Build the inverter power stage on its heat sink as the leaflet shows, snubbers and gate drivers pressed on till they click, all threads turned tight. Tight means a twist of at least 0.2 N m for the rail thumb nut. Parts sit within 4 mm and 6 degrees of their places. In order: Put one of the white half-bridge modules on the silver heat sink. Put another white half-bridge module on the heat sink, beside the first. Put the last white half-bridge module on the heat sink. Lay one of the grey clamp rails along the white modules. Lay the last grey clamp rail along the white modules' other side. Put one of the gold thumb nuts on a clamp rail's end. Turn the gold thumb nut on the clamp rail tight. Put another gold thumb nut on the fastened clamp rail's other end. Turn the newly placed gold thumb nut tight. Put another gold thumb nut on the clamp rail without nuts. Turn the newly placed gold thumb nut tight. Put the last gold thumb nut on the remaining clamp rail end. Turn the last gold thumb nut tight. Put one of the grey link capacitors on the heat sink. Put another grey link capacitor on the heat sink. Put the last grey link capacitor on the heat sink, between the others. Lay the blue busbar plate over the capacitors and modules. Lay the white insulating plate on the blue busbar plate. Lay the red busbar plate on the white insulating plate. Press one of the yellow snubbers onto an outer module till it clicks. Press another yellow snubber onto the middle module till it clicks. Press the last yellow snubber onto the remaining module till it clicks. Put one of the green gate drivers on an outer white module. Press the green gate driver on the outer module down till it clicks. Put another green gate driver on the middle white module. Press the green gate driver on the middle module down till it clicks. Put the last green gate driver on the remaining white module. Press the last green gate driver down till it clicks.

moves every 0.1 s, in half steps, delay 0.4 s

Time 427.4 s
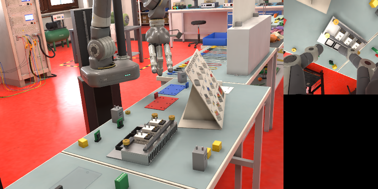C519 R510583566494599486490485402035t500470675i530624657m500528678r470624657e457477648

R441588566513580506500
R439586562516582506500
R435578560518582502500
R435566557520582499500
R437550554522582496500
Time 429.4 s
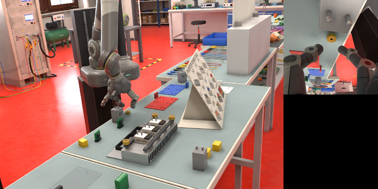C519 R472637609518591536410500544036t500469675i530624657m500528678r470624657e467485625

R499508502r500499500
Rt500504500m500496500
hold
hold
Rt500504500m500496500
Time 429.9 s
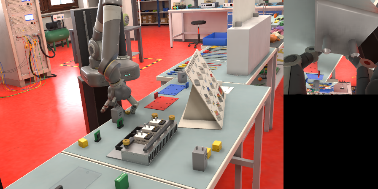C519 R471643609519591536410501543033t500470675i530625656m500527678r470624658e470489618

Rm500496500
Rt500499500m500496500
Rt500499500m500496500
Rm500496500
Rm500496500
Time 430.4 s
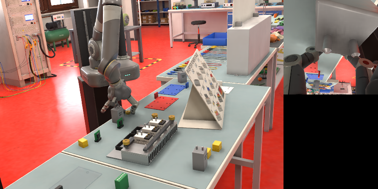C519 R472643609519591536410501543027t500472676i530625656m500522678r470619662e470489618

Rt500499500m500496500
Rm500496501
hold
Rm500500501
Rt500505499i500497503m500493497r500504497
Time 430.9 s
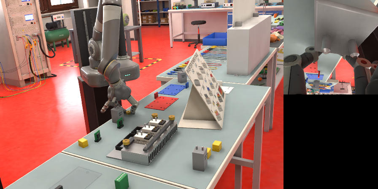C519 R471643609519591536410501543024t500470675i530625656m500518678r470619662e470489618

Rt500510497i500493506m500485493r500500499
Rt500514496i500493506m500480491r500495504
Ri500492506m500482492r500492506
Ri500492506r500492506
Ri500492506r500492506
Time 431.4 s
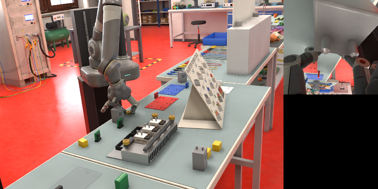C519 R472644609518591536410501543021t500471675i530622659m500515677r470620661e470489618

Ri500492505r500492505
Ri500492505r500492505
R498492499i500492505r500495503
R499466497501498503500i500492505r500495503
R503434485502484501500t500510497i500493503m500486494
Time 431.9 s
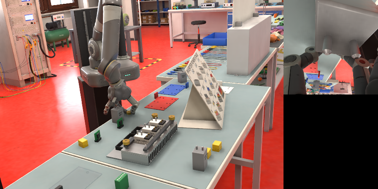C519 R472644609519591536410501543019t500471674i530610668m500514677r470609670e470489618

R509410465500462500500t500509498i500496502m500488495
R516408441500442500500t500510497i500497501m500486494
R518422423502426501500t500512497i500496502m500483493r500499500
R521440415502416501500m500482492
R522456414502414501500t500513496r500498500
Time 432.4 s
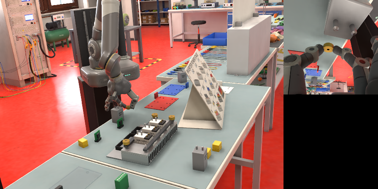C519 R472631605513591538405501530020t500471675i530599675m500514677r470601674e465483629

R521468415500414500500r500497501
R520476417500412500500r500496502
R520480417500412500500
R521484418500414500500
R520488420500416500500
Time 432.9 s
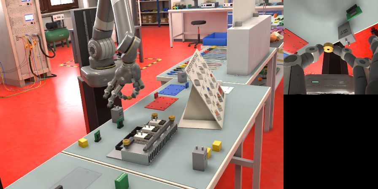C519 R477615582483592536411501455019t500472675i530595676m500514677r470598675e470485628

R519492419500416500500
R516494419498414499500
R516496419498414499500
R516500419497416501500
R516502419497416501500
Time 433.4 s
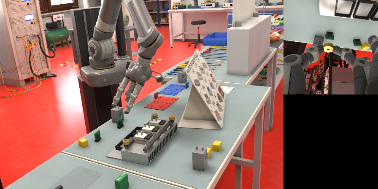C519 R482611559461591512473502404019t500472675i530595677m500514677r470596676e477489623

R515504421498414499500
R513506420498414499500
R513510420498414499500
R512512417498414499500
R510512420498418499500
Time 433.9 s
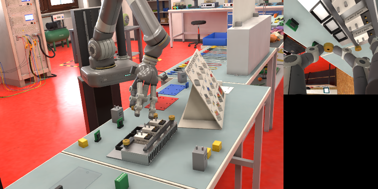C519 R486611536465591480553501415019t500472675i530595677m500514677r470596676e475489621

R509514426498422499500
R508516431499428497500
R509518433499434497500
R507522435499436497500
R506528444498444496500
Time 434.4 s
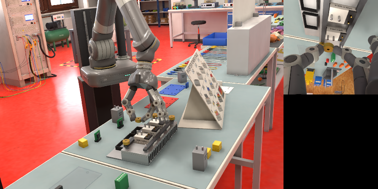C519 R491614513489591461598502479019t500472675i530595677m500514677r470596676e466491612

R503536456498458496500
R502532475499474497500
R502514489
R501500498498498499500t500511497i500499500m500486495r500499500
R499498502498500499500t500507499m500492498r500498500
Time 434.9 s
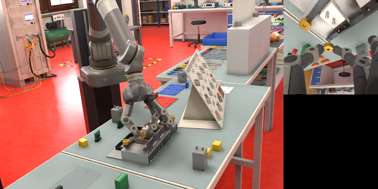C519 R493621497512591461594502533019t500472675i530595677m500514677r470596676e450500596

Rt500505499m500494498
hold
R501500498m500492497r500501500
R502504497
R502506497
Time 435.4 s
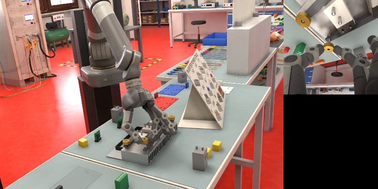C519 R493623496515591462593501537020t500472675i530594677m500516678r470593676e448502594

hold
hold
hold
R501500498
hold
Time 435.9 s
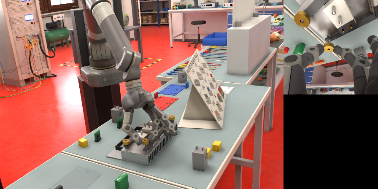C519 R494624495515591462593501537021t500472675i530594677m500516678r470595676e448502593

R502502501
R502504501
R500508500
R498508499
R499508502
R500508500
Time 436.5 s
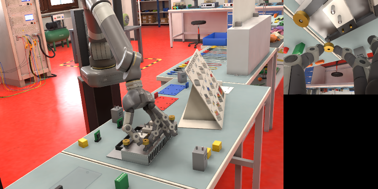C519 R494625495515591462593501537021t500472675i530594677m500516678r470595676e449503593

R500508500
R500508500
hold
R501502498t500506498i500501500m500490496
Rt500505498m500492497
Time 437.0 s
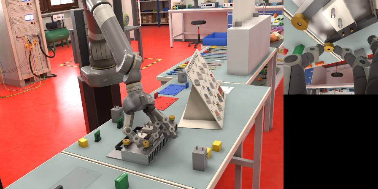C519 R494627495515591462593501537020t500472675i530594677m500516678r470595676e449504592

Rt500506498m500490496
Rt500508498m500488496
Rt500504499m500494498
Rt500500501m500500501
Rt500498500m500502500
Rt500497500m500503500
Rt500497499m500503499
Rt500497500
Rt500499500i500512493m500508500r500512494
Rt500501501i500517491r500517491
R498502499508500503500t500503501i500517490r500520488
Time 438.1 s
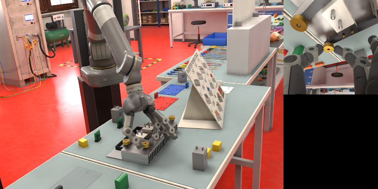C519 R494628495515591462593501537025t500470675i530595677m500518678r470595676e449504591

R498502496522500507500i500516489r500516489
R497504493533502512500i500511491r500513490
R498504492534502513500i500509492m500501500r500508493
R502504494534500513500t500505500i500506495m500496500r500505496
R499504494534500513500t500505500
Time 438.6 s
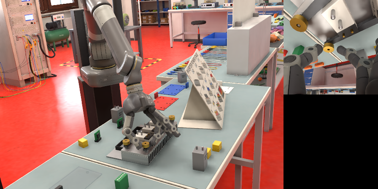C519 R494628495513593466593501537033t500470676i530612667m500526678r470613666e449506589

R498504496528502509500t500505500m500496500
Rt500502500m500499500
R500498500502526501500t500506498i500498502m500491497r500498502
R500498500499568502500t500511496i500494505m500483494r500494505
R500500500500594500500t500515494i500491508m500477491r500492507
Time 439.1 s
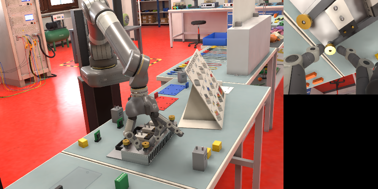C519 R493629494502600497593500537025t500474676i530625657m500523678r470625657e455522578

R500498500500602500500i500492506m500479492r500492506
R500498500500604500500i500492506r500492506
R500498500500604500500t500514495i500492506r500492506
R500498500500604500500i500492505r500492505
R500498500500604500500i500492505r500492505
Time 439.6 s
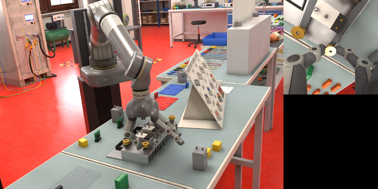C519 R493629494501600500599499483019t500477675i530618663m500520677r470619662e460522579

R500498500500602500500t500513496i500496503m500481493r500496503
R500498500500570500500t500506498i500501499m500491497r500501499
R500498500500522500500t500499500i500504498m500501500r500504498
R500498500500468500500t500498500i500503498m500502500r500503498
R500500500500424500500t500497500m500503500r500503498
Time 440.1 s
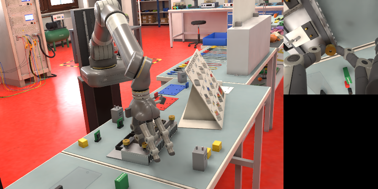C519 R493629494500600500538500407019t500477675i530606671m500520677r470606671e467521581

R498500499500402500500t500497500i500504497m500503500r500504497
R498500499500396500500i500501499r500501499
R500500500500398500500i500502499r500501499
R501500503500398500500t500499500m500501500r500506495
R499500502500398500500t500504500i500517486m500496500r500515488
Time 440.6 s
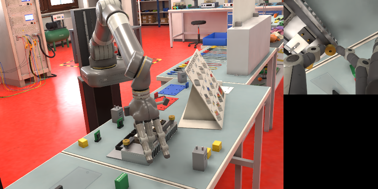C519 R493629494500600500553500415026t500474676i530610669m500523677r470609670e464521580

R498500499500398500500
R501502498500408500500t500504500
R500500500500478500500t500502499i500503497m500496499r500502498
R500500500500560500500t500507497i500495504m500488495r500494505
R500500500500598500500t500512495i500493506m500480492r500493506
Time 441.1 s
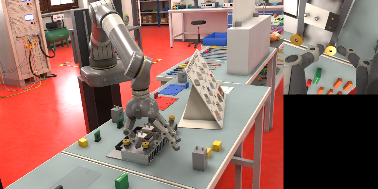C519 R493629494500600500600500499026t500474676i530617663m500523678r470619662e457522578

R500498500500606500500t500512495i500492506m500480492r500492506
R500498500500604500500t500513495i500492506m500480492r500492506
R500498500500604500500i500492505r500492506
R500498500500604500500i500492505r500492505
R500498500500604500500i500492505r500492505
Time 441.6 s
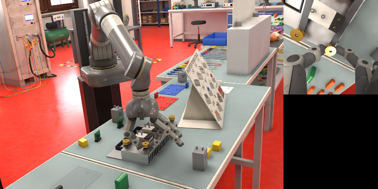C519 R493629494501600500597499475020t500477675i530618662m500520677r470618662e460522579

R500498500500592500500t500509497i500496503m500486495r500496503
R500498500500552500500t500503499i500502499m500496499r500503499
R500498500500502500500t500499500i500505497m500501500r500505497
R500498500500450500500t500498500m500502500
R500498500500412500500t500497500m500503500
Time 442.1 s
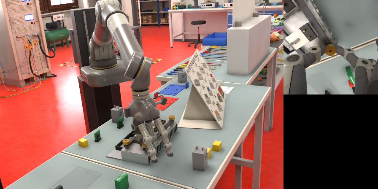C519 R493629494500600500531500405019t500477675i530606670m500520677r470606670e467521581

R500500500500398500500
R500500500500396500500
R500500500500398500500
R499500502500398500500i500506496m500502500r500506495
R499502502500398500500t500503501i500514489m500497501r500514489
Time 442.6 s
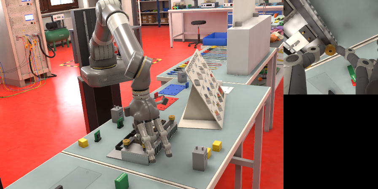C519 R493629494501600500560500420026t500474675i530610667m500523677r470611668e464521580

R498500499500398500500m500497501
R499500497500430500500t500504501m500496501
R500500500500512500500t500502499i500502498m500496498r500501498
R499500502500580500500t500507497i500497503m500489495r500497502
R500498500500604500500t500511496i500494505m500482493r500493506
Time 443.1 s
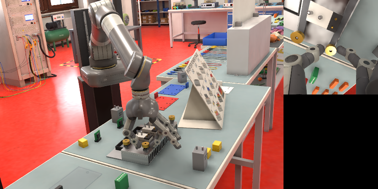C519 R493629494501600500600499507026t500474676i530620661m500523678r470621661e457522578

R500498500500606500500t500512495i500492506m500480492r500492506
R500498500500604500500t500513495i500492506m500480492r500492506
R500498500500604500500t500514495i500492506m500479492r500492506
R500498500500604500500i500492505r500492505
R500498500500604500500i500492505r500492505
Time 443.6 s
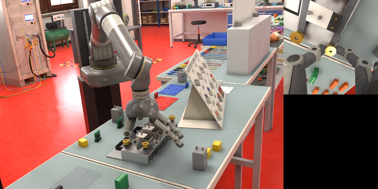C519 R493629494501600500594499467020t500477675i530620661m500520677r470620661e461522579

R500498500500578500500t500507498i500499501m500489497r500499501
Rt500501500i500505497m500501500r500505497
R500498500500480500500t500499500m500502500
R500498500500432500500t500498500m500503500
R500498500500404500500t500497499m500503499
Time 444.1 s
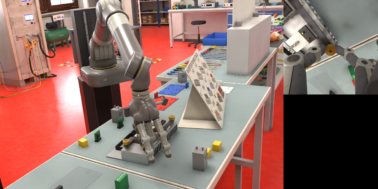C519 R493629494501600500525500403019t500477675i530608669m500520677r470607670e468521581

R498500499500396500500
R500502500500398500500t500498500m500501500
R500502500500398500500t500499500i500502498m500501500r500503498
R499500502500398500500t500502501i500512491m500499501r500512490
R500500500500398500500t500503501m500497501
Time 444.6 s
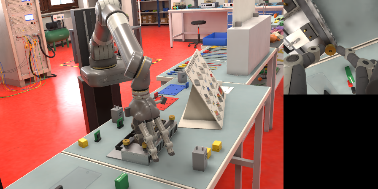C519 R493629494501600500566499425027t500474675i530613666m500524677r470613666e463521580

R500500500500400500500t500504501
R500500500500430500500t500501500i500501499m500498500r500503498
R500498500500472500500t500507498i500497502m500490497r500498502
Rt500512495i500493506m500482493r500493506
Rt500514495i500492506m500479492r500493506
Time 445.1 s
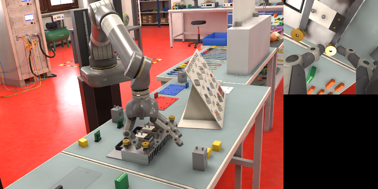C519 R493629494501600500599499515025t500475676i530624657m500523678r470623658e457523578

Rt500511496i500492506m500482493r500492506
R500498500500532500500t500511496i500492506r500492506e500498500
R500498500500576500500i500492505m500483494r500492506
R500498500500600500500t500510497i500492505m500484494r500492505
R500498500499604502500i500492505r500492505
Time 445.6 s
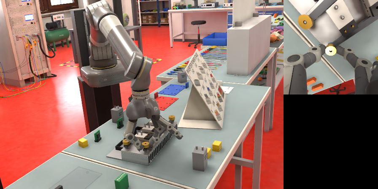C519 R493629494501600500593499537019t500478675i530617663m500520677r470619662e456523578

R500498500500604500500i500492505m500485495r500492505
R500498500500604500500t500510497i500492505r500492505
R500498500500604500500t500509497i500492504m500487495r500493504
R500498500500604500500t500508497
R500498500500598500500t500506498i500498501m500491497r500498501
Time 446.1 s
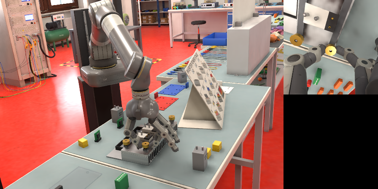C519 R493629494500600500591500460020t500477676i530605671m500520677r470606671e461522579

R500498500500560500500t500502499i500502499m500497499r500501499
R500498500500512500500t500499500i500503499m500501500r500502499
R500500500500460500500t500498500m500502500
R500500500500418500500t500497500m500503500
R500500500500400500500t500496500m500504500
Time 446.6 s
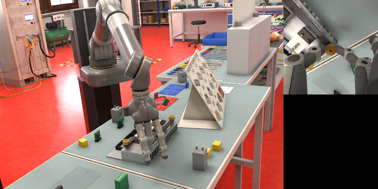C519 R493629494500600500520500402020t500477676i530597675m500520678r470599675e467521581

R500500500500396500500
R499500502500396500500i500506497r500506497
R499500502500398500500i500515491m500502500r500514491
R500500500500398500500t500505500i500524483m500495500r500522484
R500500500500398500500m500495500
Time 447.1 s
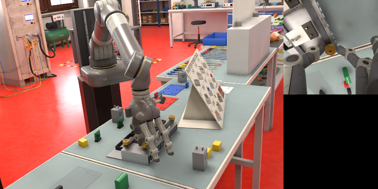C519 R493629494500600500572500430029t500472676i530600674m500525678r470601674e462521580

R498500499500418500500t500505500
R500500500500496500500t500505498i500502498m500494498r500502498
R500500500500572500500t500509497i500497503m500486495r500496504
R500500500500602500500t500514495i500492506m500478491r500493506
R500498500500606500500i500493506r500492506
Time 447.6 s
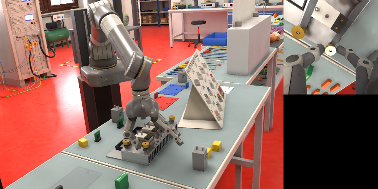C519 R493629494500600500598499521024t500475676i530623659m500522678r470622659e456522578

R500498500500604500500i500492506m500480492r500492506
R500498500500604500500t500512496i500492506m500482493r500492506
R500498500500604500500t500511496i500492506m500483494r500492505
R500498500500604500500i500492505m500484494r500492505
R500498500500586500500t500506498i500497502m500490497r500497502
